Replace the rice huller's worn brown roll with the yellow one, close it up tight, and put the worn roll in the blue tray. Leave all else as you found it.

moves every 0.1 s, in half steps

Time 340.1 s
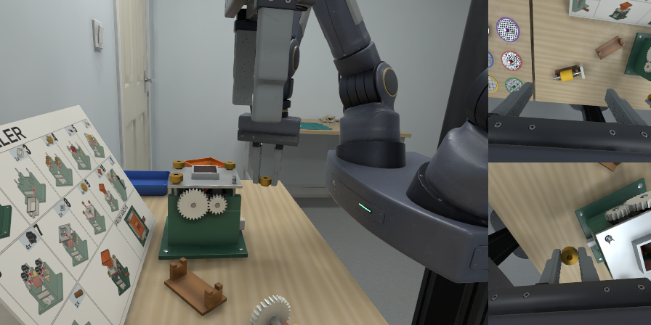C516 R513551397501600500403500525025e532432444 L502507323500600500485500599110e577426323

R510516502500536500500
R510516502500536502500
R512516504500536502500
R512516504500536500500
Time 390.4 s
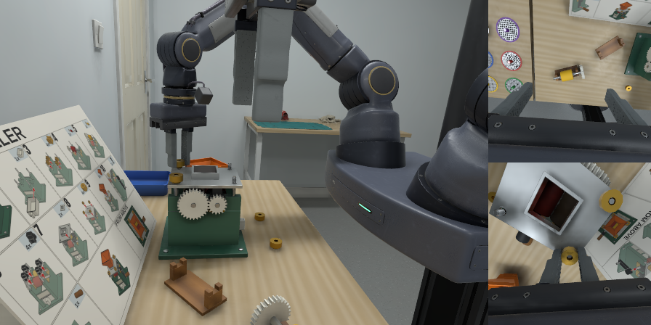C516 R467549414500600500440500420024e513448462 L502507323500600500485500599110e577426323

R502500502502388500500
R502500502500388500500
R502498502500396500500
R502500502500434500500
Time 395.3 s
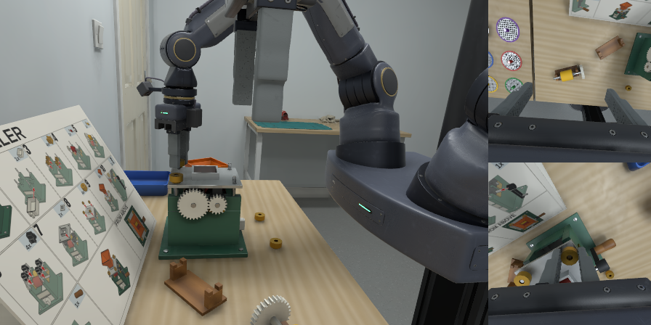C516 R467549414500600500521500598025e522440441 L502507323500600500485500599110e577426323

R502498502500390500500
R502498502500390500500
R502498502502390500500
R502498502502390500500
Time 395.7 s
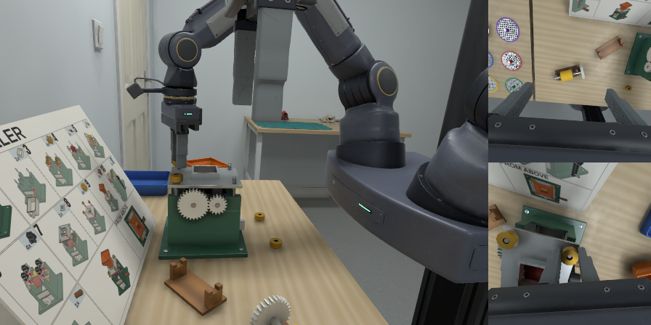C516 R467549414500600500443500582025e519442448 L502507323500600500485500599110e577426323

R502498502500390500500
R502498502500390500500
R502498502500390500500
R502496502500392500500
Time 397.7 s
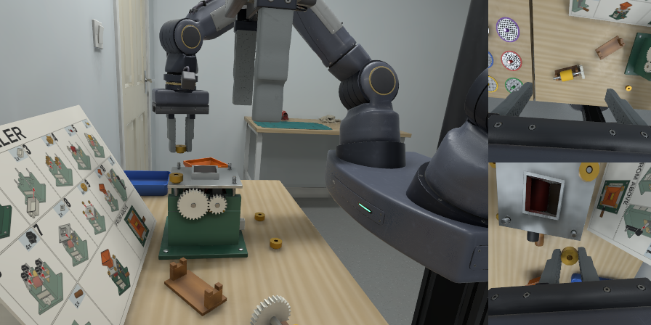C516 R467543421500600500408500461025e518443464 L502507323500600500485500599110e577426323

R498526546500536500500
R499526536500536500500
R501532534500538500500
R499536536500538500500
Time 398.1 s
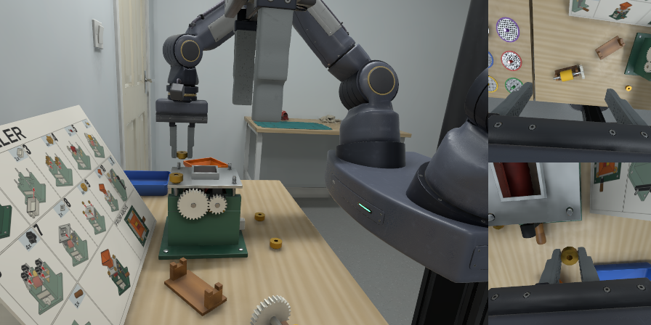C516 R466548429500600500401500484025e518444466 L502507323500600500485500599110e577426323

R499538538500536502500
R499536536500536502500
R499538538500538500500
R497538538500538500500
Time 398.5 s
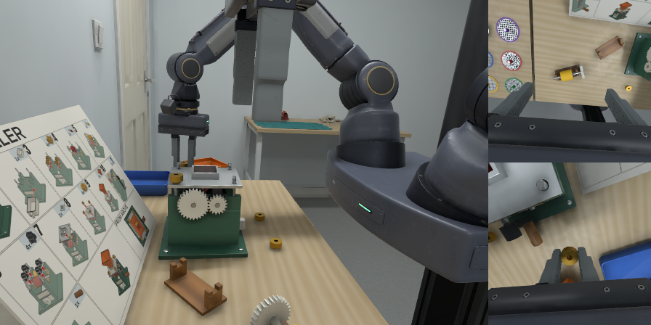C516 R465557437500600500401500512025e516446467 L502507323500600500485500599110e577426323

R497538538500536500500
R499538538500536500500
R499536536500536502500
R499536536500538502500
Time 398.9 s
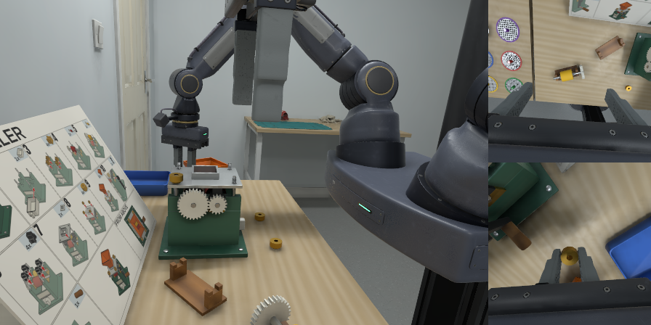C516 R465567446500600500409500542025e513450468 L502507323500600500485500599110e577426323

R499534534500536500500
R499534532500536500500
R499542530500538500500
R501546524500536500500
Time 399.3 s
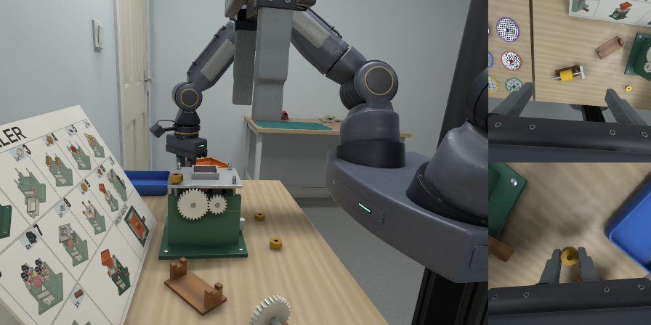C516 R464575453500600500424500565025e510454468 L502507323500600500485500599110e577426323

R501544514500532500500
R500538506500528502500
R502530500500522502500
R502520500500514500513
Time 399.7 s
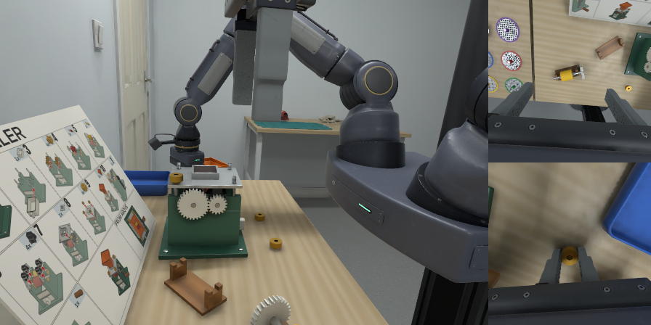C516 R464584455500600500440500580025e506459466 L502507323500600500485500599110e577426323

R500508500500508500500
R502502500
hold
hold
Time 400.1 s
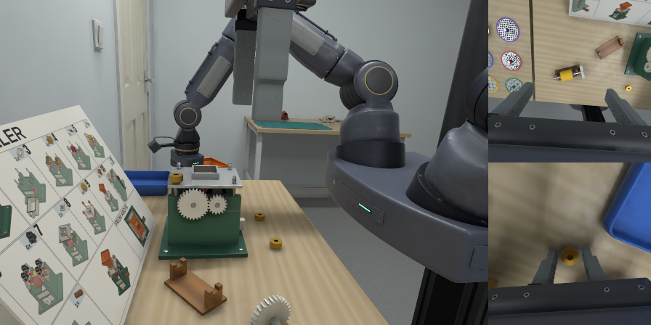C516 R464585455500600500443500582038e505460465 L502507323500600500485500599110e577426323

hold
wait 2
R502484500500506500500
R502470500500514500500
R502458496500520500500
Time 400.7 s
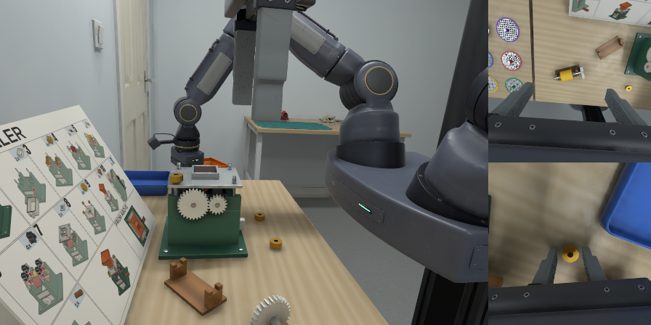C516 R464582455500600500447500585038e507458465 L502507323500600500485500599110e577426323

R502452490500524500500
R503446476500530500500
R507444462500534500500
R508442454500536500500
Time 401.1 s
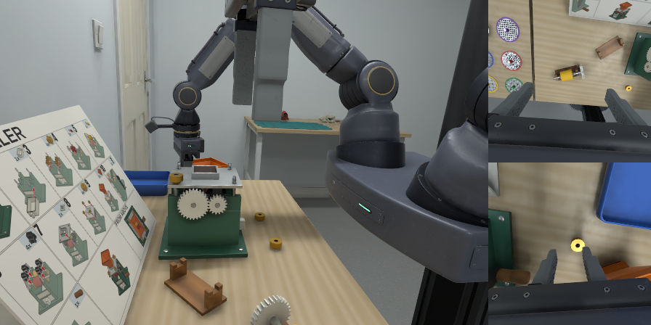C516 R465571450500600500466500594038e511450461 L502507323500600500485500599110e577426323

R506440452500538500500
R504440452500538500500
R506442452498538500500
R506440452498538500500
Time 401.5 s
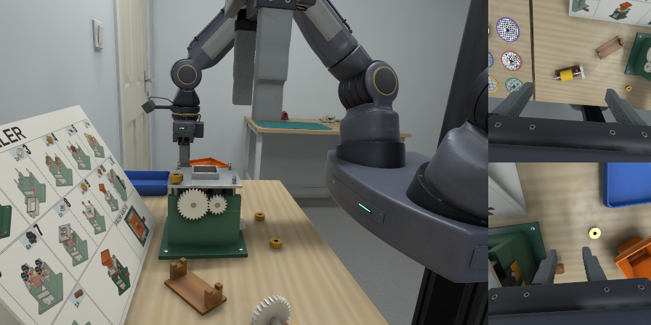C516 R466559439500600500494500600038e518443454 L502507323500600500485500599110e577426323

R508444454500538500500
R506448452500538500500
R506454448500538500500
R508462444500536500500
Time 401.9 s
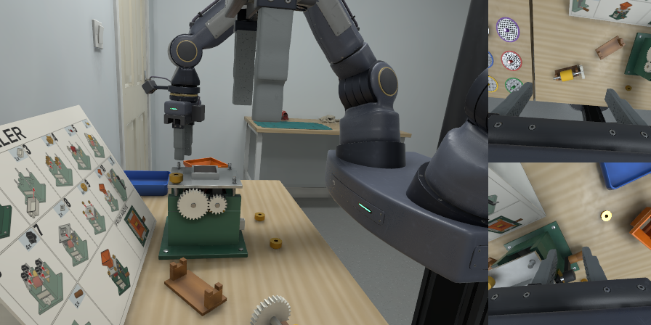C516 R467547429500600500522500597038e524438447 L502507323500600500485500599110e577426323

R508470438500536500500
R509480430500538500500
R509488428500538500500
R509492428500536500500
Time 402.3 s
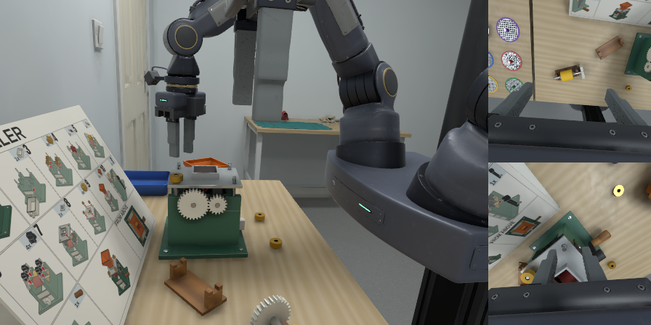C516 R468543416500600500545500589038e527437437 L502507323500600500485500599110e577426323

R509492426500538500500
R509492428498538500500
R509494430498536500500
R508496442500530500500
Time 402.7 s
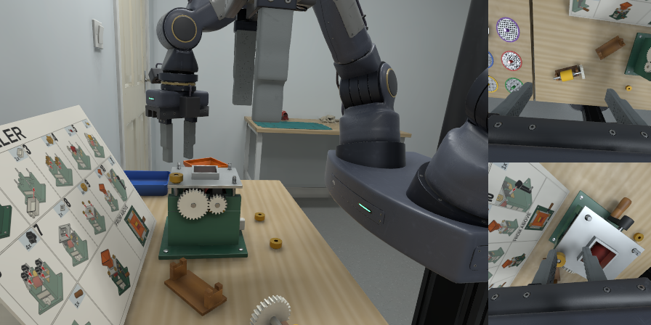C516 R470542398500600500571500571038e529439426 L502507323500600500485500599110e577426323

R505502460500526500500
R503518478500524500500
R502534492500522502500
R502536500498518502500
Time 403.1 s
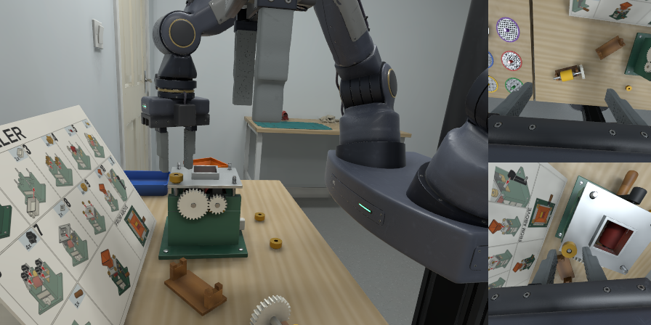C516 R470544392500600501581499559038e529442420 L502507323500600500485500599110e577426323

R502530502498514500500
R502516502500508500500
hold
hold
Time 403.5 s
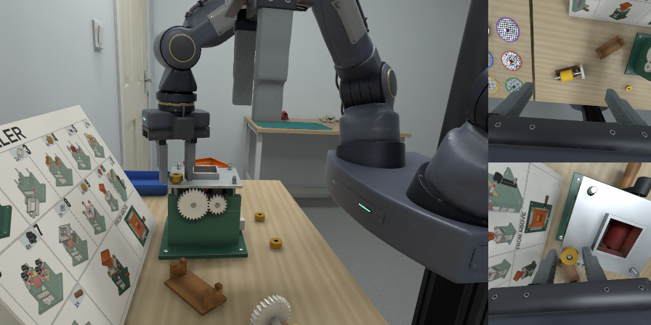C516 R470550392500600500586500551038e528444418 L502507323500600500485500599110e577426323

R502498504500500500474
hold
hold
hold
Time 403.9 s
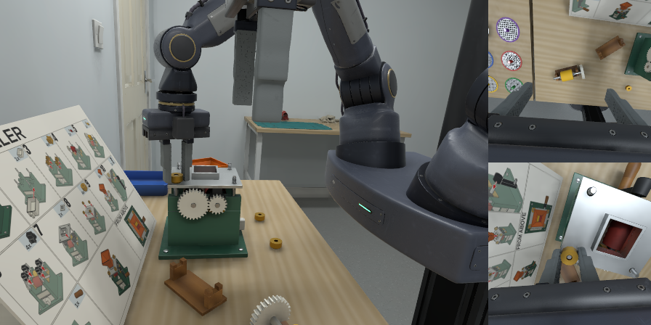C516 R470550392500600500586500551023e528444418 L502508323500600500485500599110e577426323

hold
hold
R502498502
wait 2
R502498502500454500500
R502498502500408500500
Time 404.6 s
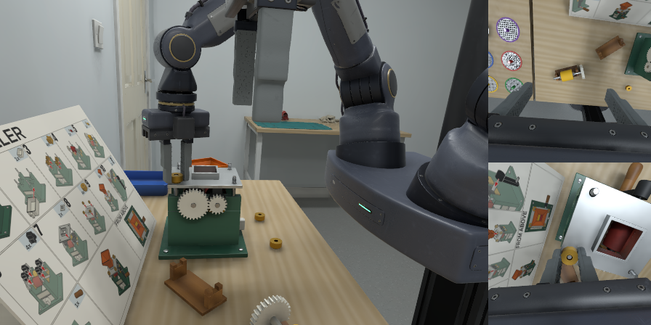C516 R470550392500600500579500561023e527444419 L502507323500600500485500599110e577426323

R502498502500388500500
R502498502500388500500
R502498502500388498500
R502498502500390498500
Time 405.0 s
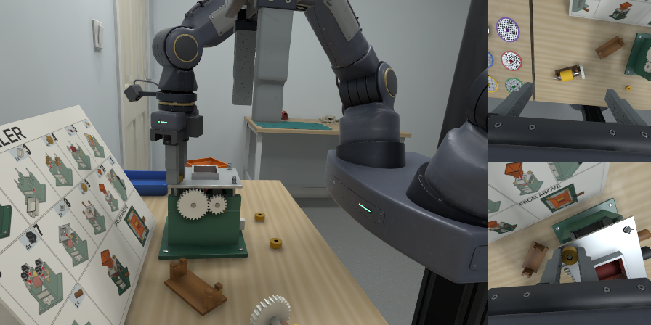C516 R470550392500600500509500600023e523444427 L502507323500600500485500599110e577426323

R502498502500390500500
R502498502500390500500
R502498502500390500500
R502498502500390500500
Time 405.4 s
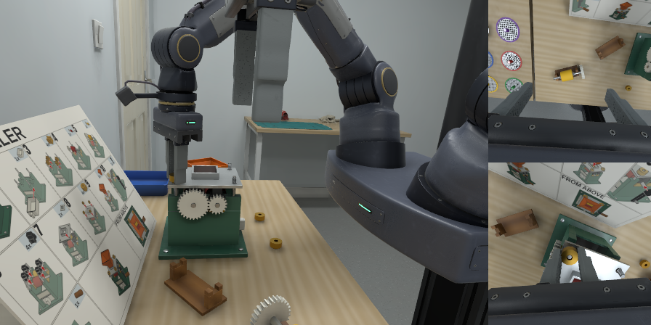C516 R470550392500600500434500575023e518445435 L502507323500600500485500599110e577426323

R502498502502388500500
R502498502502388500500
R502498502500390500500
R502498502500390500500
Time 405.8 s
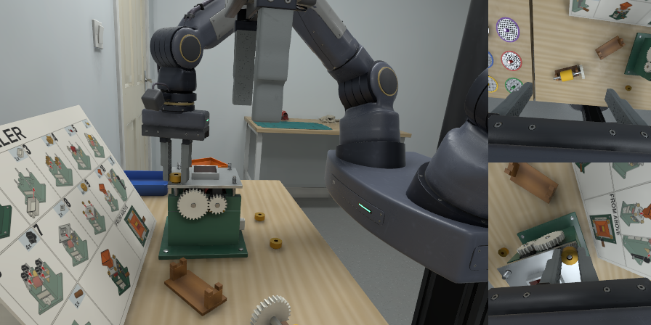C516 R470549392500600500400500502023e514448441 L502507323500600500485500599110e577426323

R502498502502390500500
R502498502500388500500
R502498502500386500500
R502498502500390500500
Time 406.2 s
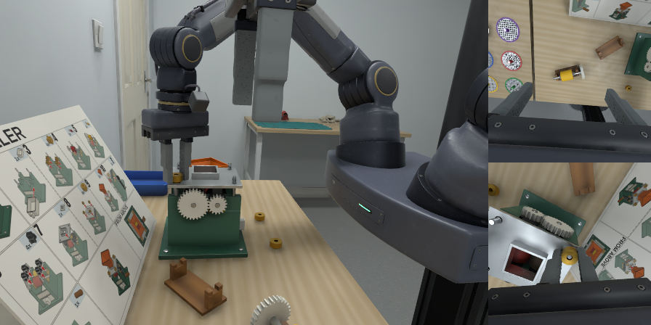C516 R470549392500600500431500428023e511451446 L502507323500600500485500599110e577426323

R502498502500390500500
R502498502500392500500
R502498502500388500500
R502498502500398502513
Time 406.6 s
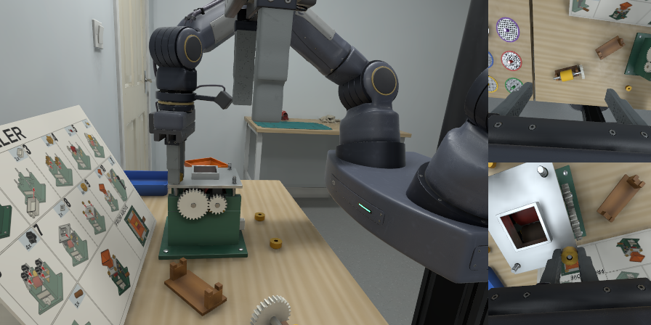C516 R470549392500600500505500400023e507455451 L502507323500600500485500599110e577426323

R502498502500440500500
R502498502500494500500
R502498502500552500500
R502498500500592500500
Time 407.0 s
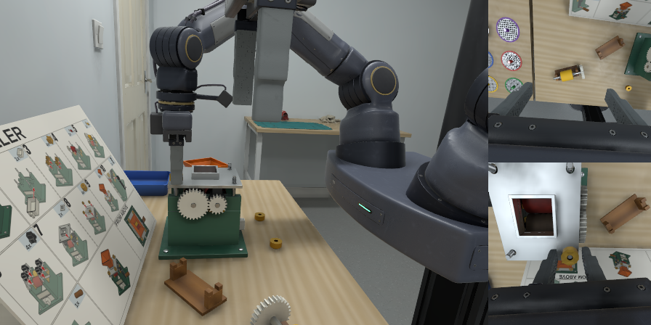C516 R470549392500600500523500403036e507456452 L502507323500600500485500599110e577426323

R502498500500608500500
R502498500500612500500
R502500500500614500500
R502500502500614500500
